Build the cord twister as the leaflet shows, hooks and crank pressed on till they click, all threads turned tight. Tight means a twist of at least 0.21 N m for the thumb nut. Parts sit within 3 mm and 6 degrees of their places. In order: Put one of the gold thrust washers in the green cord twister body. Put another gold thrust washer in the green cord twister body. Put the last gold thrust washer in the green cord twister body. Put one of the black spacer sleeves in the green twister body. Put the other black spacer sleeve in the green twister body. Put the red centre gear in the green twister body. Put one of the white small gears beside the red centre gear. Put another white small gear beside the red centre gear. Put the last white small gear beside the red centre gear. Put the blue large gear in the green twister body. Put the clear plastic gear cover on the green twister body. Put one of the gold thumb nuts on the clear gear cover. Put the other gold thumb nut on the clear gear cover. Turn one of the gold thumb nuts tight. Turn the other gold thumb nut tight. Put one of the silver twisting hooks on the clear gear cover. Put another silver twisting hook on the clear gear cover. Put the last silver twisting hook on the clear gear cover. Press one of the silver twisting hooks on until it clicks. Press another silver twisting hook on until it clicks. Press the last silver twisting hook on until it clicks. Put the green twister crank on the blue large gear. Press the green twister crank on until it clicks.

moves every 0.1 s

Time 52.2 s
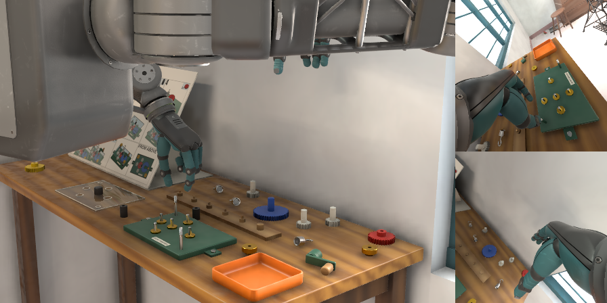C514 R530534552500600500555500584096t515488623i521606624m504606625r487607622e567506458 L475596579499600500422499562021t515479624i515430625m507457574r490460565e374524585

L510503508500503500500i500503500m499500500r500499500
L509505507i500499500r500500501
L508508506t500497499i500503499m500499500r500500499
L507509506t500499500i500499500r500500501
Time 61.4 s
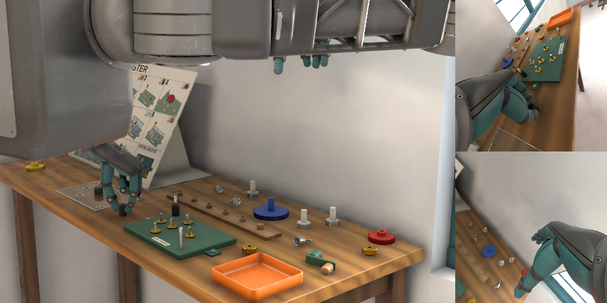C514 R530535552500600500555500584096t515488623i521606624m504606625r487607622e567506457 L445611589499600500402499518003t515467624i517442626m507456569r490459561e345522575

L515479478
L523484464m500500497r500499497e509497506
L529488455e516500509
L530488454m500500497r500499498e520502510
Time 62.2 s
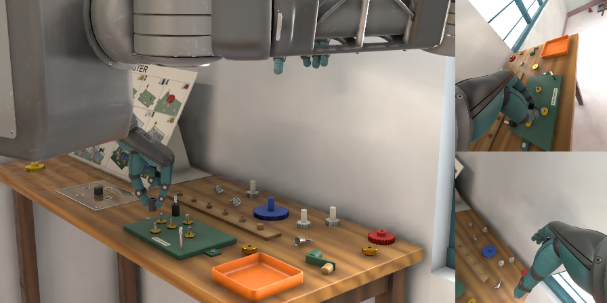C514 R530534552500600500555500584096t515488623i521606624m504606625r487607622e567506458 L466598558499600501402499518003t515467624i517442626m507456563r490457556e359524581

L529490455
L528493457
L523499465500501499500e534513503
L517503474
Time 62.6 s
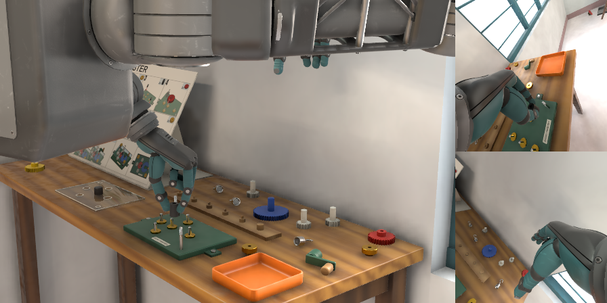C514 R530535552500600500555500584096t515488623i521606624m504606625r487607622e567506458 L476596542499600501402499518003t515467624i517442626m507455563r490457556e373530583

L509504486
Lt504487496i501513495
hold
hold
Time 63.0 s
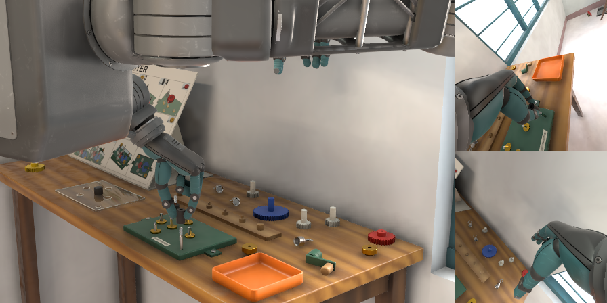C514 R530534552500600500555500584096t515488623i521606624m504606625r487607622e567506458 L479597537500600501402500519004t517467624i517442625m507455563r490457556e377532583

hold
L499502500501500499500
L499504499502500498500t500486496
L499510499
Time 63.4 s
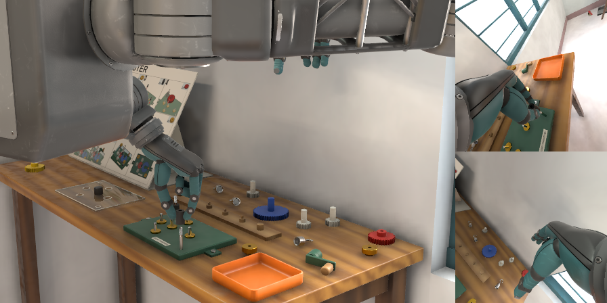C514 R530534552500600500555500584096t515488623i521606624m504606625r487607622e567506458 L479598537501600502402501519004t517467624i517442625m507455563r490457556e376533583

L499516499
L500520500
L500520500
L500519500
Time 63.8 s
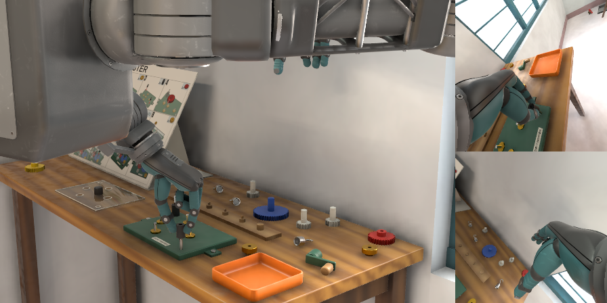C514 R530534552500600500555500584096t515488623i521606624m504606625r487607622e567506458 L479605537501600502402501519004t516467624i517442625m507455563r490457556e376536581

L500516500
L500510500
L500504500
hold
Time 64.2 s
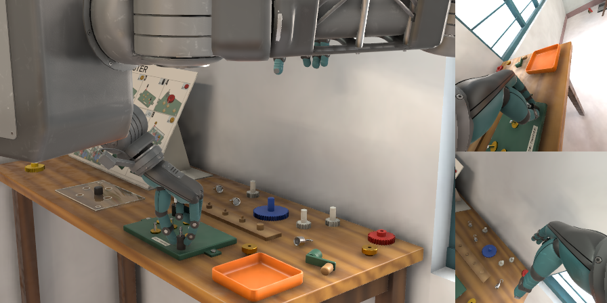C514 R530534552500600500555500584096t515488623i521606624m504606625r487607622e567506458 L479609537501600503402501519003t516467624i517442625m507455563r490457556e377539580

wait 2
Ri499500500m500493500r500499500
Ri497500500m500467494r500480501
Ri495500500m501445473r501448487
Ri495500500m502450457r502438457
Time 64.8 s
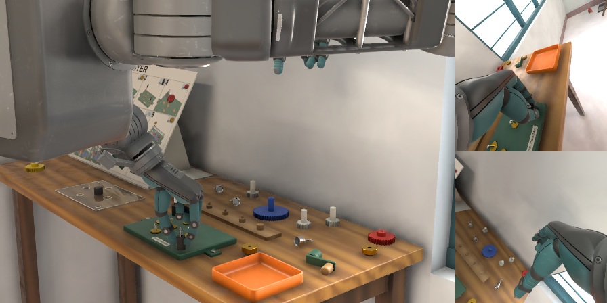C514 R530534552500600500555500584085t515488623i518605624m504571617r488581621e567506458 L479609537501600502402501519003t516467624i517442625m507455563r490457556e377539580

Rm502473461r502459447
hold
Rm500497492r501498487
Rm500500495r501500495
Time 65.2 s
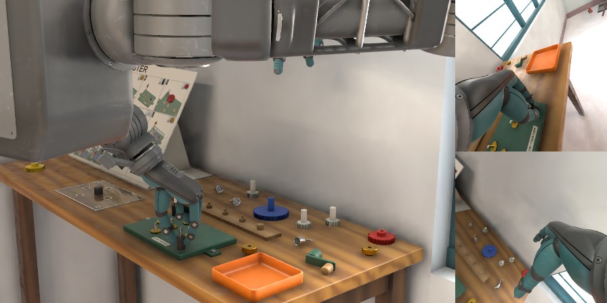C514 R530534552500600500555500584072t515488623i515605624m506543578r490540569e567506458 L479609537501600502402501519003t516467624i517442625m507455563r490457556e377539580

Rm500500496
hold
hold
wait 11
Lt500487496
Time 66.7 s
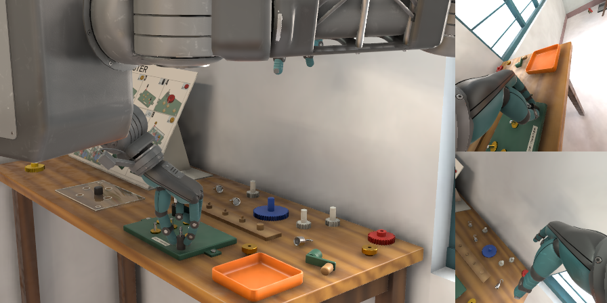C514 R530534552500600500555500584072t515488623i515605624m506543574r491540566e567506458 L479609537501600502402501519003t516467624i517442625m507455563r490457556e377539580

hold
hold
hold
hold
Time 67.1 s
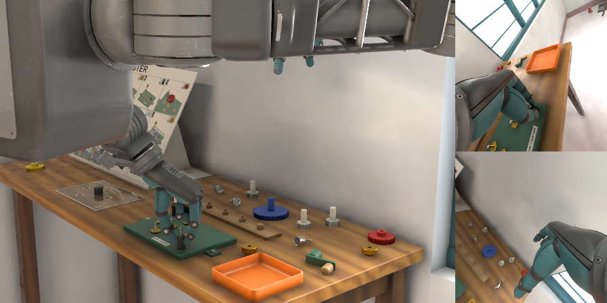C514 R530534552500600500555500584072t515488623i515605624m506543574r491540566e567506458 L479609537501600502402501519003t515467624i517442625m507455563r490457556e377539580

hold
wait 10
Lt501489497i501511496
Lt500496499i500504499
Lt500501500i500499500
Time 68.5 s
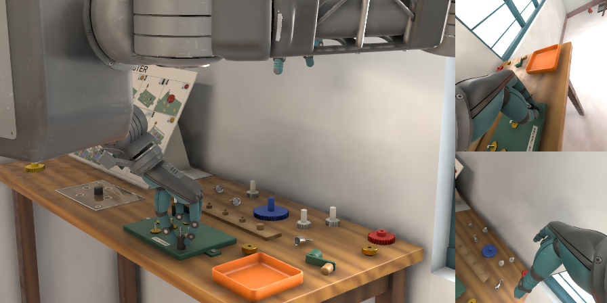C514 R530534552500600500555500584072t515488623i515605624m506543574r491540566e567506458 L479609537501600502402501519005t515468624i516441626m507455563r490457556e377539580

Lt500503500i500497500
Lt500505500i500496500
Lt500507500i499492500m500500502r500502504
Lt500504500i499494500m500501507r500501505
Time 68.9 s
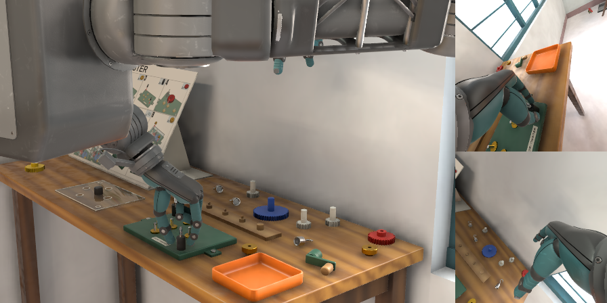C514 R530534552500600500555500584072t515488623i515605624m506543574r491540566e567506458 L479609537501600502402501519012t515472624i516436626m507455563r490457556e377539580

Lt500501500m500501505r500501505
R501501500t500504501i500492501 L500499500m500502505r500501505
R506511500500497498500t500512502i500483502 L499489500m500502504r500501505
R512524501499493496500t500512501i500484501 L498476502500499500500r500501504e497486505
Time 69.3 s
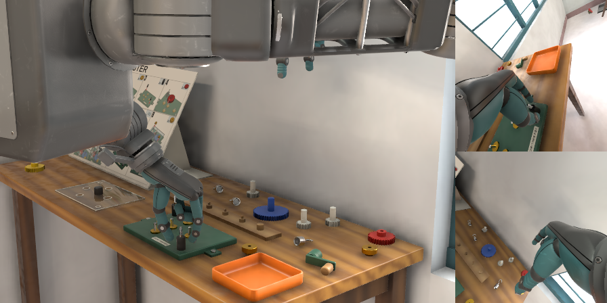C514 R531536552501600500554500584062t515493624i515596625m506543574r491540566e568507457 L479608537501600502402501519014t515474624i515432626m507458570r490459563e376538581

R519537501498489494500t500512500i500488500 L494465509500497500500m499500502e489478507
R524545501498487493500t500510500i500495500 L488460518500494500500m499499502
R527550500499486492500t500503500i500495500 L481464529499492501500
R527552500499486492500t500516500i501482499m500500498r500501498 L475472537499491501500
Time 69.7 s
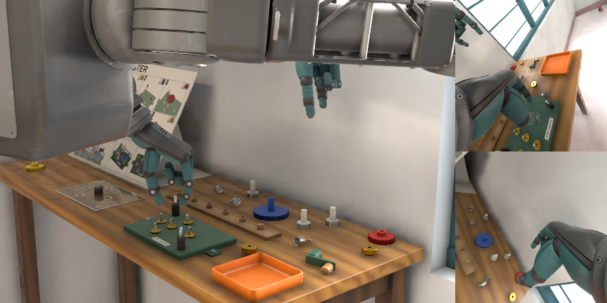C514 R541556552512599498536497593042t515506625i515583625m506543574r491540566e569513450 L473592545501600502401501510014t515474624i515432626m506458573r490459566e369529583

R527551500499485491500t500502500i500497500m500501500r499500500 L471482543499491501500m500499501
R527551500498485491500t501518498i501487498m500500498r500500498 L469489547500491500500m500499501
R527551500498486492500t500497499i500510500m500500501r500500501 L469493548500491500500m500499501
R527552500498486492500t500496500 L469494548500491500500
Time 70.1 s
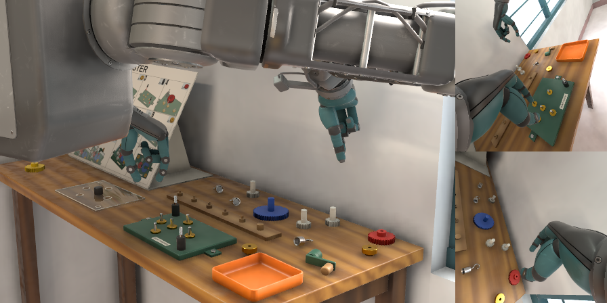C514 R553577552524597499516497599030t516516624i516577625m506543573r490540565e569519443 L461587564501600502400501497014t515474624i515432626m506457574r490459566e351521578

R527551500499485492500 L469494548499491501500
R527551500499485492500 L468494548499491501500
R528550500499486492500 L468495548500491501500
R526549500499486492500 L468494548500491500500
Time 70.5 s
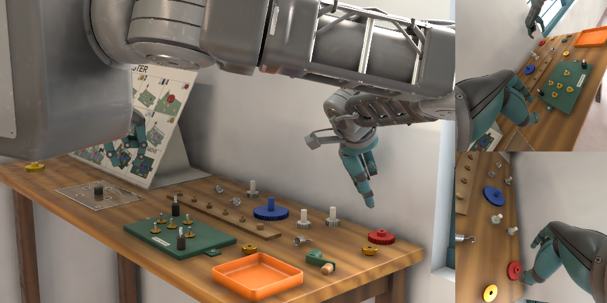C514 R563595552533594503497498600039t515510625i516584625m506544574r490540566e568524442 L449585581500600501401500486014t515474624i515432626m506457574r490459566e338516571

R522541500499488493500 L469494547500491500500
R517531500499491495500 L470494546500491500500
R509517500499495497500 L475495539500493500500
R504507500 L481496530500495500500
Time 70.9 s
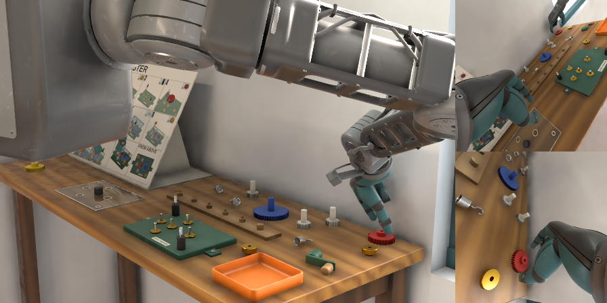C514 R570608552540591506484501599039t515510625i516584625m506544574r490540566e567528443 L436582601500600500404501474014t515474624i515432626m506457574r490459566e331513566

L489499516500497501500
L496500506
hold
L501500500500500500500
hold
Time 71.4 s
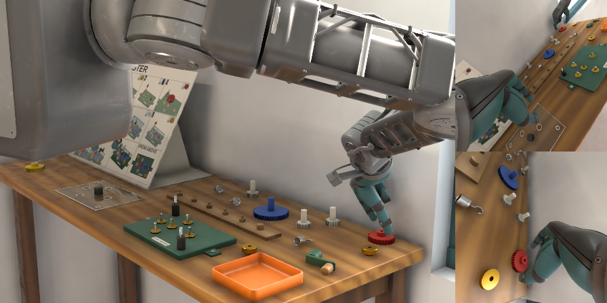C514 R570608552540591506484501599039t515510625i516584625m506544574r490540566e567528443 L434582603500600500404500472014t515474624i515432626m506457574r490459566e330512565

L500500500
R500506499
R500513498501501500500
R500517498
R500515499
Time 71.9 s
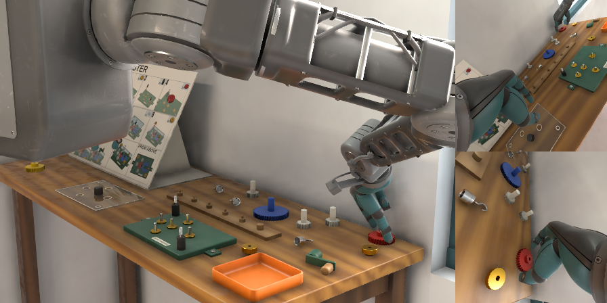C514 R570612552540591506485500599039t515510625i516584625m506544574r490540566e566530443 L434582603500600500404500472014t515474624i515432626m506457574r490459566e330512565

R500510500
hold
hold
Rt500506500i499495500
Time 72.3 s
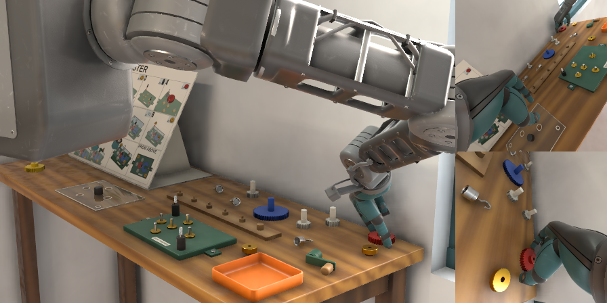C514 R570614552540591506485500599040t514509624i515584625m506544574r490540566e566531444 L434582604500600500404500472014t515474624i515432626m506457574r490459566e330512565

hold
Ri500494500
Rt501504500i500495500
Rt502504500i501495500
Ri501495500
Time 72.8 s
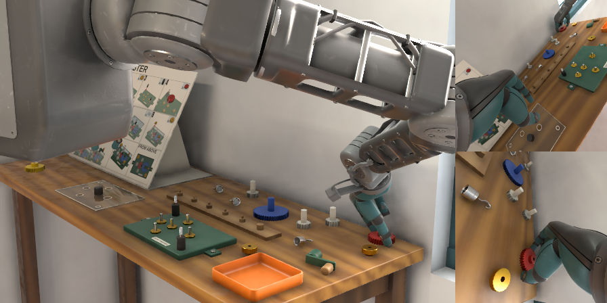C514 R570614552540591506485500599032t513514624i515578625m506544574r490540566e566531444 L434582604500600500404500472014t515474624i515432626m506457574r490459566e330512565

Rt502504500
Rt501505500i500495500
hold
Rt501501500i500499500
Rt502507499i501494499r500500499
Rt502514498i501487498m500500497r500500497
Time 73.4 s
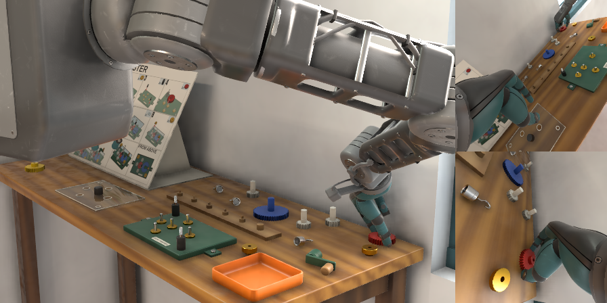C514 R570614552540591507485500599028t514517624i515575625m506543574r490541566e566531444 L434582604500600500404500472014t515474624i515432626m506457574r490459566e330512565

Rt502520496i502481496
Rm500500497r500500497
Rt503520496i503481496m500500497r500500497
Rm500500497r500500497
Rm500500497r500500497
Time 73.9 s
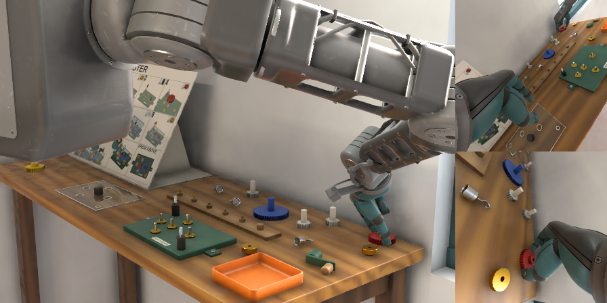C514 R571614552540591507485500599026t514518624i515574625m506544570r490541561e566531444 L434582604500600500404500472014t515474624i515432626m506457574r490459566e330512565

R499501499
R495493499499498500500m500500497r500501497
R489483500500496500500
R474481503500492500500t501519497m500500497r500501498
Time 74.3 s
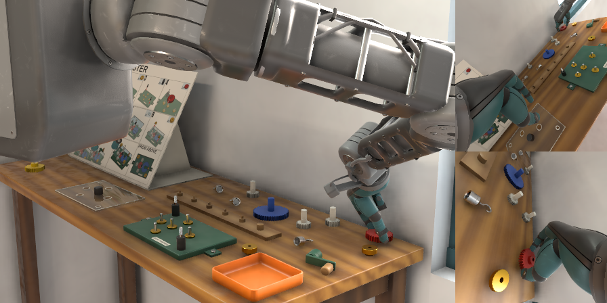C514 R569613552540591507483500599026t515518624i516573625m506544566r490541558e567530443 L434582603500600500404500472014t515474624i515432626m506457574r490459566e330512565

R457488504500487500500e502492504
R446493505500484500500t501519496m500501498r499501499e501494507
R444494505500483500500t501517497i501484497
R444494505499483500500t501511498i500490498m500501499r500501499e500492516
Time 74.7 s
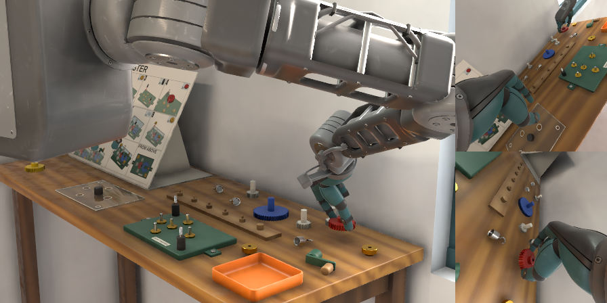C514 R549607554538591516463500593026t514518624i516573625m506544563r489542556e567528445 L434582603500600500404500472014t515474624i515432626m506457574r490459566e330512565

R444494505499483500500t500508499i500492499e500485524
R444493506500483500500e499480529
R445494505500483500500e497483529
R445493505500483501500e495483531
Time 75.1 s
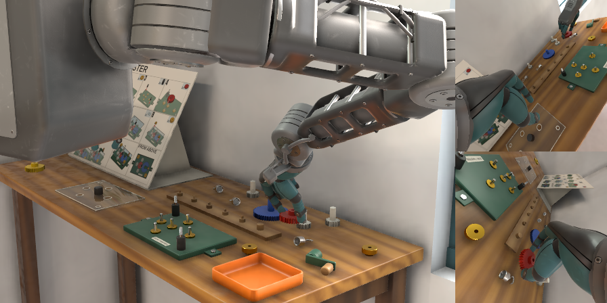C514 R526605557533591524442500581027t514517624i515574626m506545563r490543556e567521456 L434582604500600500404500472014t515474624i515432626m506457574r490459566e330512566

R445494505499483501500e493483533
R445493505499483500500e490484535
R445494505500483500500e487482537 L500499500
R444494505500483500500e484483538
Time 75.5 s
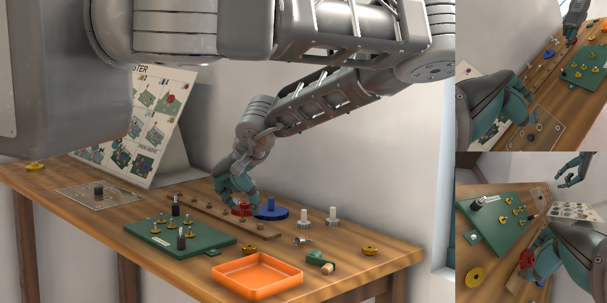C514 R503602559527591531424500565027t514517624i515574626m506545563r490543556e563515470 L434582604500600500404500472014t515474624i515432626m506457574r490459566e330512566

R445495505500483500500e481483539
R445499505500483500500e476482542 Le500497501
R448505505499483500500
R457508505499486500500
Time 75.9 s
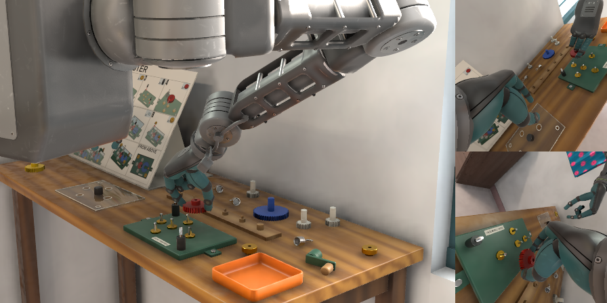C514 R481601561519591536411501545027t514517624i515574626m506545563r490543556e553508487 L434581603500600500404500472014t515474624i515432626m506457574r490459566e330511566

R469511504500490501500i501491498
R483507501500494501500
R494503500
Rt500512498i501489498
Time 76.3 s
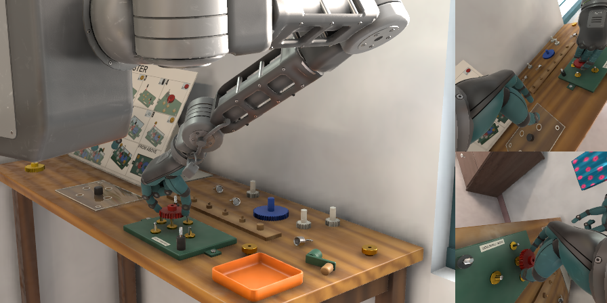C514 R472605562515591538407500535027t514517624i515573625m506545563r490543556e548508493 L434582603500600500404500472014t515474624i515432626m506457574r490459566e330511566

Rt501514498i502488498
Rt501516497i502485497
R499502500t501518497i502483497
R498504500t501520496i502481496
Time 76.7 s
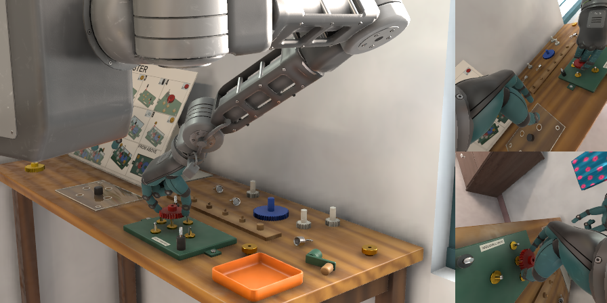C514 R472605562514592538407500536027t514518624i515573625m506545563r490543556e548509493 L434582603500600500404500472014t515474624i515432626m506457574r490459566e330511566

R498508500500500499500
R500510500t501514498i501487497
R500512500t502512499i501489498
R500515499t504514498i501487497
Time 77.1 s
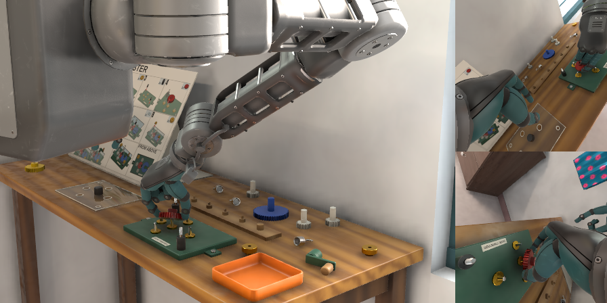C514 R472608562515591538407501536027t512517624i515573625m506545563r490543556e547511493 L434582604500600500404500472014t515474624i515432626m506457574r490459566e330511566

R500511499t504517497i501486497
R500506499t505520497i502485497
Rt503518496i502491497
Ri501496499
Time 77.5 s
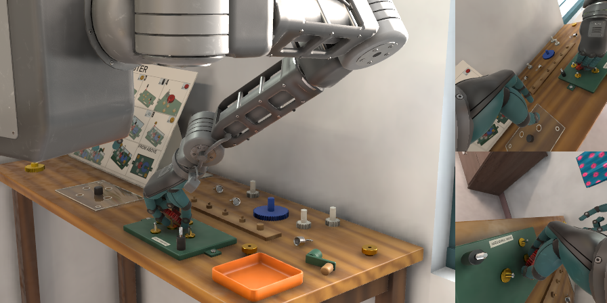C514 R473611562516591537407501536015t516522624i517560622m506545563r490543556e547514493 L435582603500600500404500472014t515474624i515432626m506457574r490459566e330511566

Rt501519496i501492498
hold
hold
R498500501500500500500t500519495
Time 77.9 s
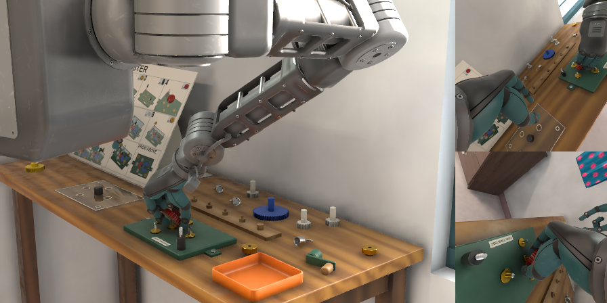C514 R473611562515591537407501536014t517523624i517559623m506545563r490543556e547514493 L435582603500600500404500472014t515474624i515432626m506457574r490459566e330511566

hold
R498500501
Ri501492497
R498500501t499518495
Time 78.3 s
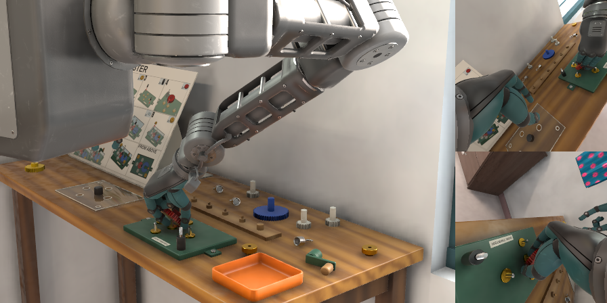C514 R473611562515591537407501536014t517523624i517559623m506545563r490543556e548514493 L434582603500600500404500472014t515474624i515432626m506457574r490459566e330511566

hold
hold
Ri501491497
hold
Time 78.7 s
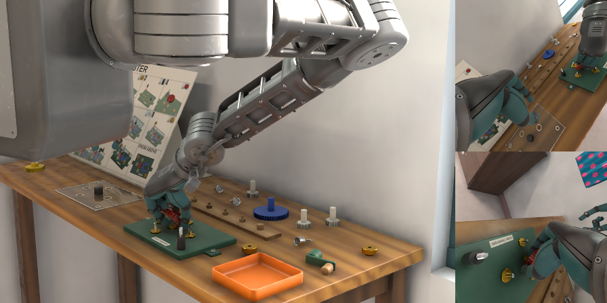C514 R473611562515591537407501536014t516523624i516560623m506545563r490543556e548514492 L434582603500600500404500472014t515474624i515432626m506457574r490459566e330511566

R498495501t500509499i501496499
R498488501t500499500i501500500
R497480502t500498500i500502500
R498477501t500495500i499507501m500500501
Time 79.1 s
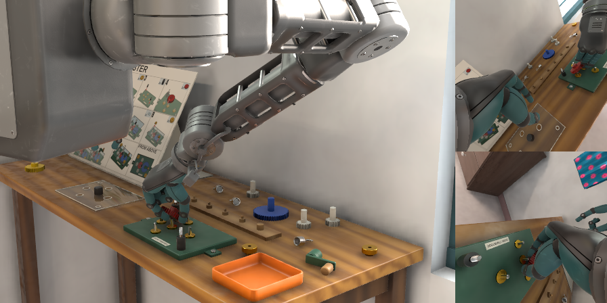C514 R472607562515591538407501536014t516523624i517560623m506545563r490543556e548510493 L434582603500600500404500472014t515474624i515432626m506457574r490459566e330511566

R501478500t500488500i499518502m500499505r500498505e497473503
R501480499t499490500i499517502m500498507r500497506e496472503
R500485500i499513501m500499507r500497507
R499493500i499506500m500500506r500499505
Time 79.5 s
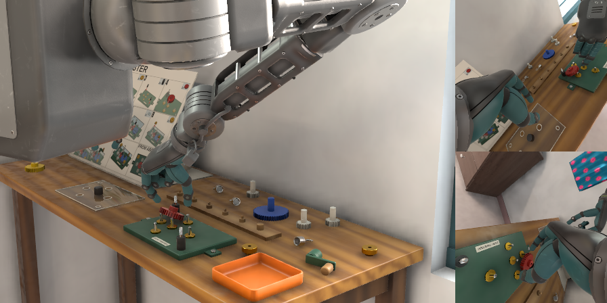C514 R472599562515591538407501536033t516513624i515578625m506543569r490540562e547501493 L434582603500600500404500472014t515474624i515432626m506457574r490459566e330511566

Rr500500504
Ri500502500m500500503
hold
R507498498499502501500 L503501499499502500500t500512500i500489500
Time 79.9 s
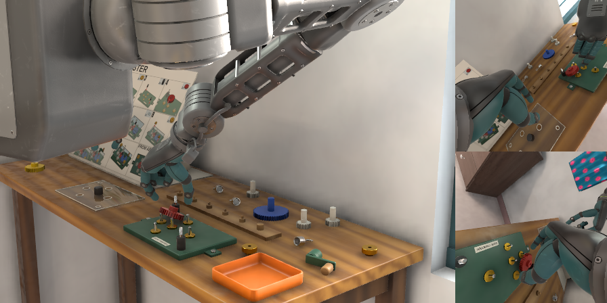C514 R472598562515591537407501536036t515512624i515582625m506543574r490540566e547500494 L434582603500600500404500472015t515474624i515432626m506457574r490459566e330511566

R519494494497506503500 L507503496498506501500t500517500i500484500
R533489488494510505500 L512506493496511501500
R543486484492513506500 L517509490495515502500
R537488486493512505500 L519510489494518502500
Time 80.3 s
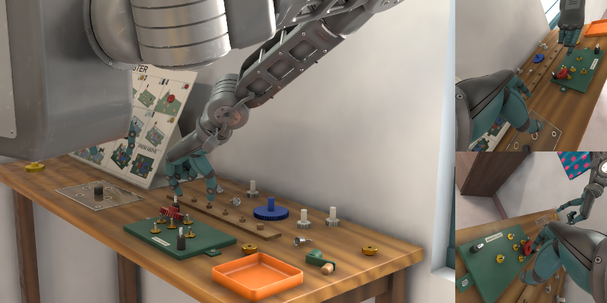C514 R486594556514595528413498549036t515512624i515582625m506543574r490540566e552493486 L439584600497600495401497488039t515490624i515417626m506457574r490459566e335513570

R519494493 L520510489494519502500
R504499498 L520510489494519502500
L519510489494518503500
L520510488494518503500
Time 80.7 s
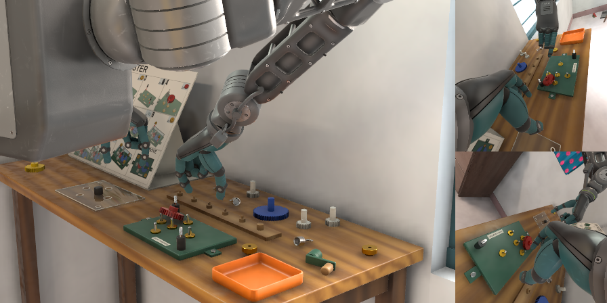C514 R488593555514596525415498552036t515512624i515582625m506543574r490540566e554490483 L447589595491599487401493515039t515491624i515416626m506457574r490459566e346517577

L521510488494519502500
L520510488494519502500
L520510488494518502500e538509513
L520510488494518503500
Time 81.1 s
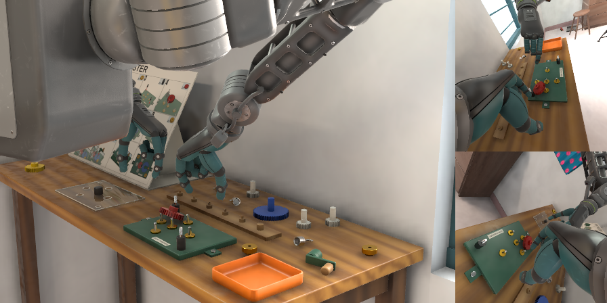C514 R488593555514596525415499552036t515512624i515582625m506543574r490540566e553490483 L455593590485597482409493541039t515491624i515416626m506457574r490459566e360521582

L521510489494519503500
L521511488494519502500
L521510488494518502500
L520510488494518502500
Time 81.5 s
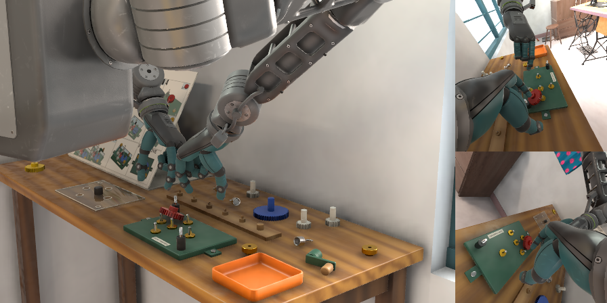C514 R488593555514596525415499552036t515512624i515582625m506543574r490540566e553490483 L464597585476595479423495564039t515491624i515416626m506457574r490459566e376526585

L520510488494519503500
L520511487494518503500
L520511488494518502500e547508494
L517510490495516502500
